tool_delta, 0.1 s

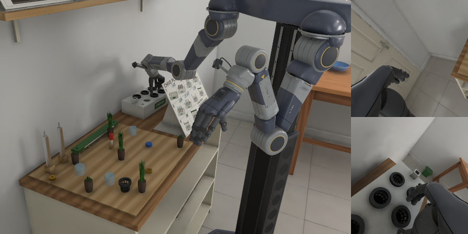R -88 726 1790, 0 100 0, 37 0 93, 58, tips 15 10 124, 24 83 125, 6 83 126, -10 40 62, -22 39 56. L 121 450 811, 0 100 0, 81 0 59, 96, tips 15 12 123, 21 -106 124, 4 -106 125, -13 -107 122, -28 -104 102. Base. Camera 835, 2 45 89, 100 -5 0

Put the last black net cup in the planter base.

R498485475500500486501t500500500i500500500m500500500r500500502l500500501 L500500500 B500500500
